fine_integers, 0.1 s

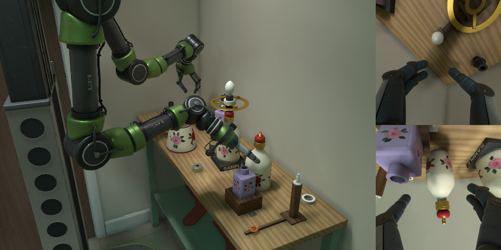R 515 -140 170, 67 18 -72, -26 97 0, 108, tips 0 -63 146, 12 62 147, -12 62 147. L 502 504 160, 21 1 -98, -78 61 -16, 39, tips 0 28 146, 12 -27 147, -12 -27 147. Base. Camera 90 -1108 792, 21 87 -44, 97 -25 -3
51528,-13951,17006,-3097,23649,1277,10765,0,-6302,14561,1152,6159,14656,-1151,6185,14674,50155,50445,16002,-13033,26388,-1304,3850,0,2827,14555,1152,-2727,14660,-1151,-2738,14660,0,0,0

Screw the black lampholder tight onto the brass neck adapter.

51673,-13376,16348,-3104,23669,1280,10796,0,-6296,14567,1151,6153,14647,-1151,6202,14667,46264,55527,13881,-16159,25233,-1209,3857,0,2820,14559,1152,-2707,14652,-1151,-2749,14654,-4,3,2
